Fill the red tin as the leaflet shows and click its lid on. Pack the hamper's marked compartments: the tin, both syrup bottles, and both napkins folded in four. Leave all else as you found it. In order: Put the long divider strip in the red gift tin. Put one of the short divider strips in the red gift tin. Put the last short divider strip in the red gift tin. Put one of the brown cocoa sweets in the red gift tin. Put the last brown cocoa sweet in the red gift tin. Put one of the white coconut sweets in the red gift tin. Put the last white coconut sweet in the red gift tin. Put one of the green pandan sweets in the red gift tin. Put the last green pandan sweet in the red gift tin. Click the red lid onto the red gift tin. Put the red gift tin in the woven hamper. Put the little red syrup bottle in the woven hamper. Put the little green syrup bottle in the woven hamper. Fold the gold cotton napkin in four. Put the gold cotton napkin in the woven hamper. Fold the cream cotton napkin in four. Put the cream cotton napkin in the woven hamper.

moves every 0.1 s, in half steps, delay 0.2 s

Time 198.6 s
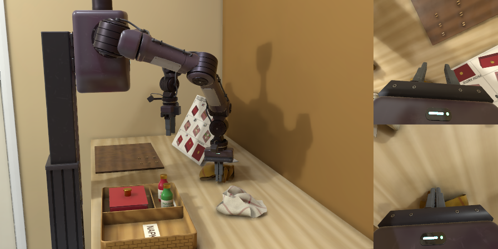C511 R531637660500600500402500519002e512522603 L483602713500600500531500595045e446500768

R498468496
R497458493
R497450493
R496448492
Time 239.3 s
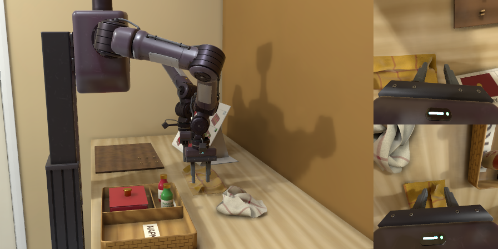C511 R512628633500600500401500488045e514516572 L498626702500600500499500600042e470511752

R501488523500536500500 L481442540500504500500
R503490524500534500500 L482452532502504501500
R503490527500534500500 L488466521502504501497
R503492527500536500500 L493482510500502500497
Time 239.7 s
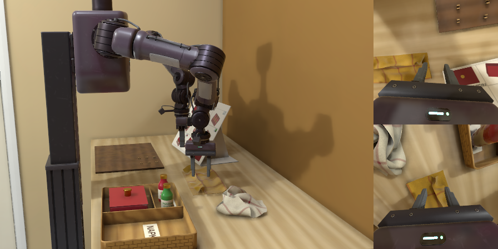C511 R513625638500600500401500514045e514516574 L495613710501600500503500600042e460503761

R504492525500536500500
R503492527500534500500 L498498499500500500497
R503494527500534500511
R503496527500534500500e500508524
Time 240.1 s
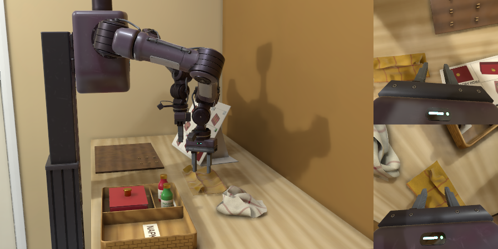C511 R514623644500600500408500540045e514519578 L494609713500600500504500600039e456500763

R503498527501534498500e500506524
R502498528501534498500
R503500527500534500500
R505502528500534500500
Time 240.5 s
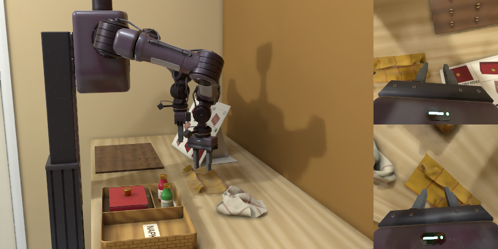C511 R515623651500600500422500562049e514521583 L494609713500600500504500600039e456500763

R503506530500536500500
R503504530500536500500
R502504528500534500500
R503504530501534498500
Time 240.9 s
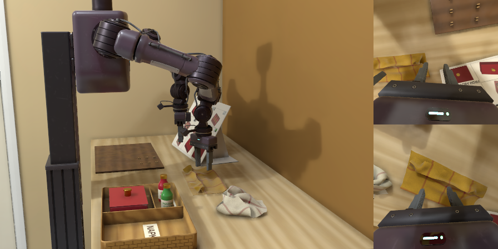C511 R516624658499600499444500583056e513525591 L494609713500600500504500600039e456500763

R505506528501534498500
R503506530501534498500
R503504527500534500500
R502504521500528500500
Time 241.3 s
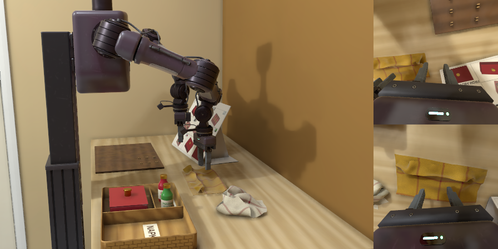C511 R517625664500600500465500594056e511527595 L494609713500600500504500600039e456500763

R502502514501518498500e496500519
R500500507503510500500
hold
R498498496500500500500
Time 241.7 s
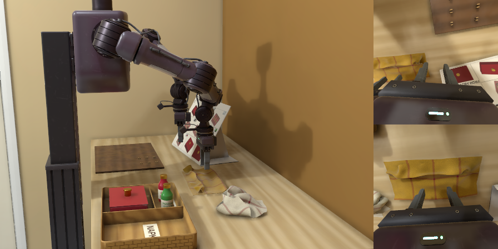C511 R518626669500600500483500599056e510529601 L494609713500600500504500600039e457500763

hold
hold
hold
hold
hold
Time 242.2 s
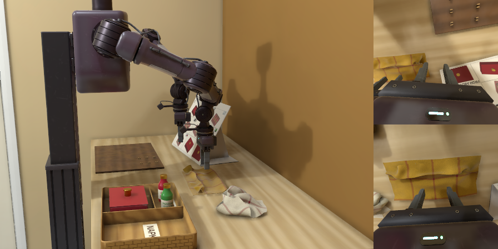C511 R518626669500600500483500599056e510529601 L494609713500600500504500600039e456500763

hold
R498508496
R497520493
R494530491
R494538491
R494542491
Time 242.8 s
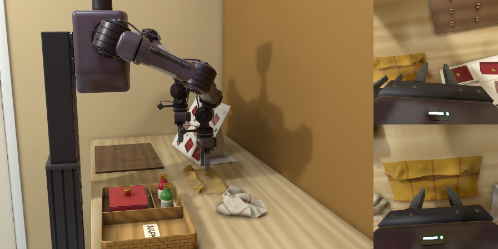C511 R518628669500600500483500598056e509530601 L494609713500600500504500600039e456500763

R496540492
R496532495
R498522496
R498512499
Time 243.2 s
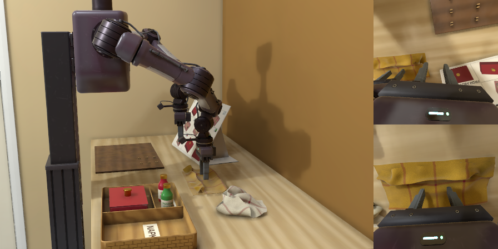C511 R517637667500600500483500599056e507534601 L494609713500600500504500600039e456500763

hold
hold
hold
R498502499500500500496
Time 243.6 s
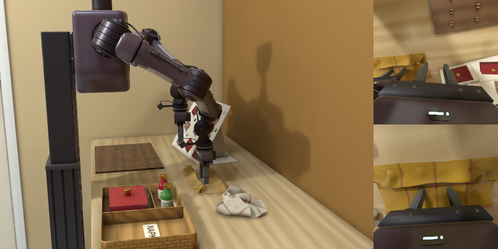C511 R517640667500600500483500599056e506536602 L494609713500600500504500600039e457500763

hold
hold
R498502496
R498502496500500500497
hold
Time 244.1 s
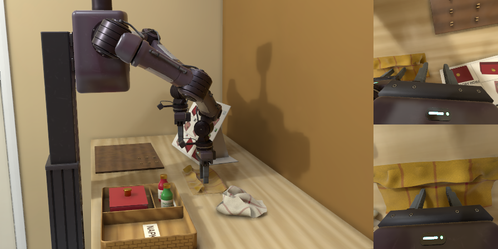C511 R517640667500600500483500598052e506536602 L494609713500600500504500600039e457500763

hold
hold
R498502496500500500496
hold
R498502496500500500497
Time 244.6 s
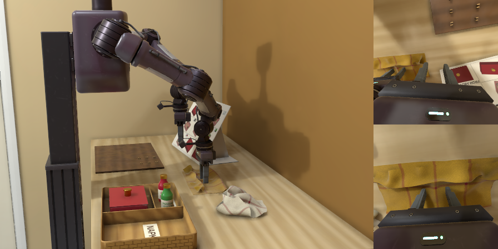C511 R517640667500600500483500598046e506536602 L494609713500600500504500600039e457500763

hold
hold
hold
R498502496500500500496
hold
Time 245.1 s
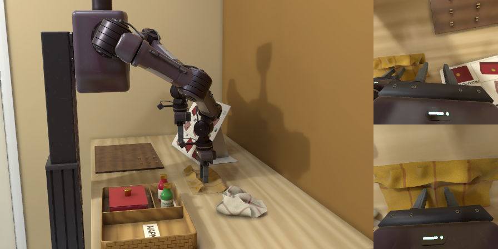C511 R517640667500600500482500598043e506536602 L494609713500600500504500600039e457500763

R498502496500500500497
hold
hold
hold
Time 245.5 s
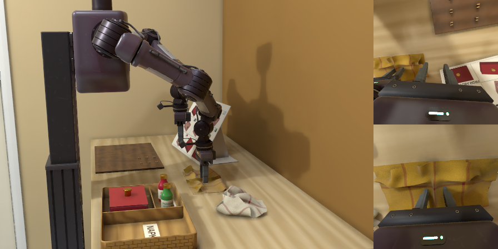C511 R517640667500600500482500598036e506536602 L494609713500600500504500600039e457500763

R496502495500500500496
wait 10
R498502496500500500495
hold
hold
hold
hold
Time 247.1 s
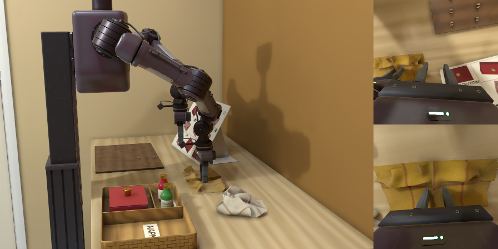C511 R517640667500600500482500598032e506536602 L494609713500600500504500600039e457500763

R496502495500500500496
hold
hold
R497502498499500502495
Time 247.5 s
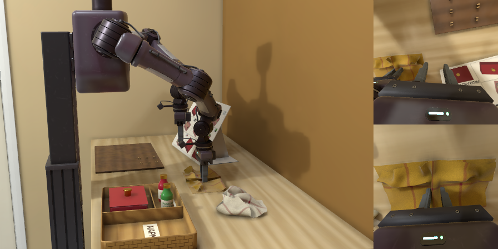C511 R517640667500600500482500598024e506536602 L494609713500600500504500600039e457500763

hold
R498502496500500500496
hold
hold
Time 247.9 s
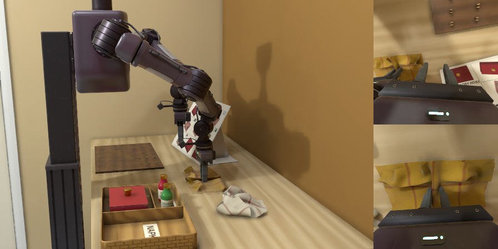C511 R517640667500600500482500598015e506536602 L494609713500600500504500600039e457500763

R498502496500502500495
hold
R498502496500500500497
hold
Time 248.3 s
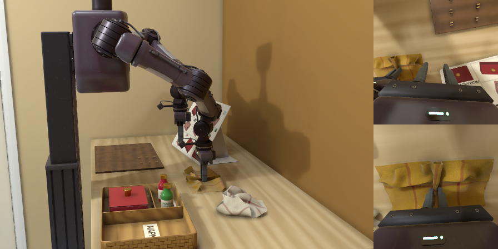C511 R517640667500600500483500598011e506536602 L494609713500600500504500600039e457500763

R498502496500500500503
R498502496500500500497
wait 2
R495502497500500500504
R496502495500500500504
